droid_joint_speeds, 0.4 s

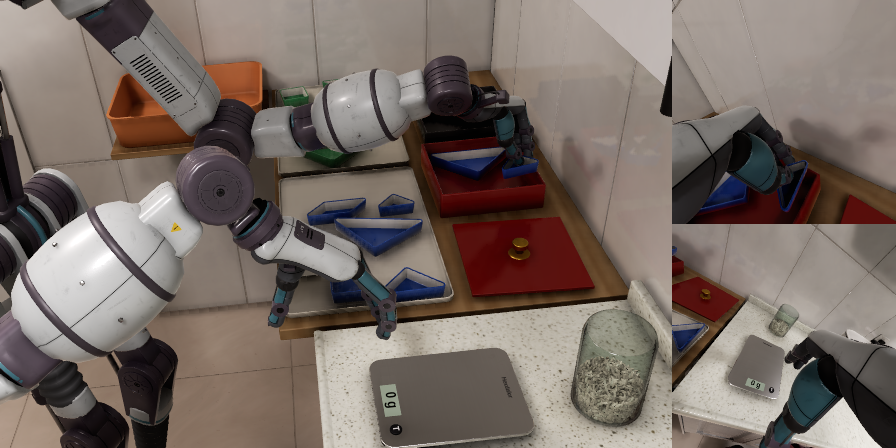R joints 33 35 -35 121 29 -85 31, 597 -122 204, 0 0 -100, 97 26 0, 119, tips 21 -14 152, 30 130 154, 6 130 155. L joints 28 14 10 86 -22 -74 71, 745 535 105, 37 2 -93, -21 -97 -10, 0, tips 21 -47 153, 33 -66 155, 9 -66 154. Torso joints 569. Base. Camera 899 -774 864, -32 75 -58, 93 36 -6

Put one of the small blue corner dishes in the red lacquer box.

[0.00, 0.00, 0.00, 0.00, 0.00, 0.00, 0.00, 0.00, 0.000, 0.000, 0.000, 0.000, 0.000, 0.000, 0.000, 0.000, 0.000, -0.04, -0.03, 0.00, -0.16, -0.05, 0.18, 0.10, 1.00, 0.000, 0.000, 0.000, 0.000, 0.000, 0.000, 0.000, 0.000, 0.000, 0.000, 0.000, 0.000, 0.000]
